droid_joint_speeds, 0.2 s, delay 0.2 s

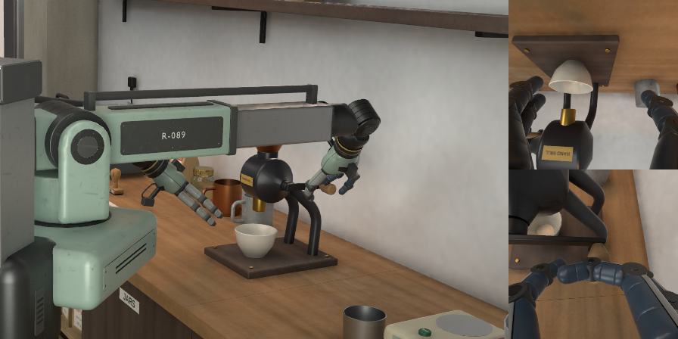R joints 44 91 204 38 -80 -6, 635 -524 192, 55 32 -77, 69 -69 21, 33, tips 0 -40 145, 12 -21 110, -12 41 147. L joints -32 81 114 22 -38 -120, 613 -245 124, 47 -56 -68, 77 64 0, 114, tips 0 66 146, 12 -65 147, -12 -66 147. Torso joints 715. Camera -1200 -750 625, 96 20 -21, 22 -97 5

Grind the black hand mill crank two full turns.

[0.00, 0.00, 0.000, 0.00, 0.00, 0.00, 0.75, 0.000, -0.007, -0.011, 0.000, 0.002, -0.003, 0.000, -0.024, 0.000, 0.00, 0.00, 0.000, 0.00, 0.00, 0.00, 0.09, 0.000, 0.000, 0.000, 0.000, 0.000, 0.000, 0.000, 0.000, 0.000, 0.000]
